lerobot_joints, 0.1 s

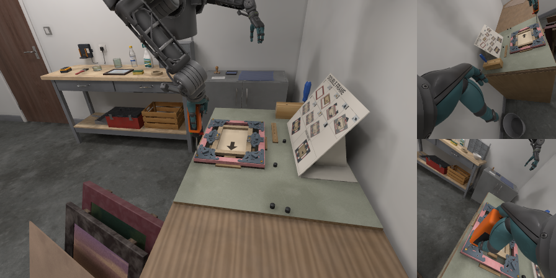R joints 26 111 -77 114 143 -51 -122, 197 -462 1035, -7 2 -100, 1 100 2, 36, tips 15 20 124, 24 71 125, 6 71 125, -10 44 56. L joints 61 106 -71 122 120 -50 -51, 379 400 1196, 1 0 -100, -57 82 -1, 80, tips 14 0 125, 23 -94 126, 6 -94 125, -10 -40 66. Torso joints 551. Base. Camera 409 -1156 1392, -20 83 -52, 98 21 -5
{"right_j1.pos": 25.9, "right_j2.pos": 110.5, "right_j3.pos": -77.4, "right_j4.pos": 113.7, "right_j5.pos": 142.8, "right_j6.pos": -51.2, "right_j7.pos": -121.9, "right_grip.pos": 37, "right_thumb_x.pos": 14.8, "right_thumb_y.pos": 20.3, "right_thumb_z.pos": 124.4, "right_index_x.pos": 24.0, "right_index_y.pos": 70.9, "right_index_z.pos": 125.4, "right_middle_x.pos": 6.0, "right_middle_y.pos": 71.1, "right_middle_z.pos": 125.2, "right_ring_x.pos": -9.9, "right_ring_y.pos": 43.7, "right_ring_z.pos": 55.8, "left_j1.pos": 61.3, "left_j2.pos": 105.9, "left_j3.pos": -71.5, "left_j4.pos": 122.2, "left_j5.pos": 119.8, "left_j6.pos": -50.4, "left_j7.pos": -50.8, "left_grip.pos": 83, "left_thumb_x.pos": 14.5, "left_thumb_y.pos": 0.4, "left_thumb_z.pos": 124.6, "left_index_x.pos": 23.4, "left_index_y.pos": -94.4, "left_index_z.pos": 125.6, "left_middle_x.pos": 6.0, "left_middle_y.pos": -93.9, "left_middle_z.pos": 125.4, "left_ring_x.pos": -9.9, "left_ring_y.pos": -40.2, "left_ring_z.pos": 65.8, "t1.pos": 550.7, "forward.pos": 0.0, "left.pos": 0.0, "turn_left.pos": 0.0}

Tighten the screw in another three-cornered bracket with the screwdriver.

{"right_j1.pos": 26.0, "right_j2.pos": 110.8, "right_j3.pos": -77.4, "right_j4.pos": 114.0, "right_j5.pos": 142.7, "right_j6.pos": -51.3, "right_j7.pos": -121.8, "right_grip.pos": 21, "right_thumb_x.pos": 18.1, "right_thumb_y.pos": 55.1, "right_thumb_z.pos": 112.5, "right_index_x.pos": 21.4, "right_index_y.pos": 52.5, "right_index_z.pos": 120.4, "right_middle_x.pos": 5.5, "right_middle_y.pos": 55.4, "right_middle_z.pos": 119.7, "right_ring_x.pos": -9.8, "right_ring_y.pos": 43.1, "right_ring_z.pos": 55.8, "left_j1.pos": 61.3, "left_j2.pos": 105.9, "left_j3.pos": -71.5, "left_j4.pos": 122.2, "left_j5.pos": 119.9, "left_j6.pos": -50.4, "left_j7.pos": -50.7, "left_grip.pos": 83, "left_thumb_x.pos": 14.4, "left_thumb_y.pos": -0.4, "left_thumb_z.pos": 124.6, "left_index_x.pos": 23.4, "left_index_y.pos": -94.6, "left_index_z.pos": 125.6, "left_middle_x.pos": 6.0, "left_middle_y.pos": -94.1, "left_middle_z.pos": 125.4, "left_ring_x.pos": -9.9, "left_ring_y.pos": -40.1, "left_ring_z.pos": 65.1, "t1.pos": 550.4, "forward.pos": 0.0, "left.pos": 0.0, "turn_left.pos": 0.0}
